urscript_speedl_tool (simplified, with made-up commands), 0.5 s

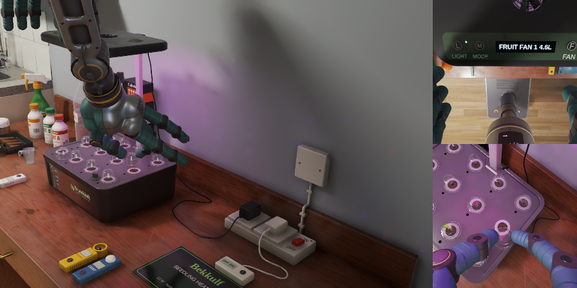R -217 485 1140, 11 83 55, 99 -9 -8, 22, tips 0 -26 232, 37 146 220, 0 24 235, -37 150 219. L -438 165 1181, 0 100 0, 71 0 -71, 202, tips 0 120 232, 37 -117 234, 0 -117 234, -37 -117 234. Camera 676, 1 37 93, 100 -4 0

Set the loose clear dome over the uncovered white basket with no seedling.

right: speedl(in_tool([0.008, -0.006, 0.073, 0.01, -0.01, 0.02]), a=5)
right: rq_move(246)
right: set_thumb([0.000, 0.000, 0.000])
right: set_index([0.000, 0.000, 0.000])
right: set_middle([0.000, 0.000, 0.000])
right: set_ring([0.000, 0.000, 0.000])
left: speedl(in_tool([0.000, 0.000, 0.000, 0.00, 0.00, 0.00]), a=5)
left: rq_move(0)
left: set_thumb([0.000, 0.000, 0.000])
left: set_index([0.000, 0.000, 0.000])
left: set_middle([0.000, 0.000, 0.000])
left: set_ring([0.000, 0.000, 0.000])
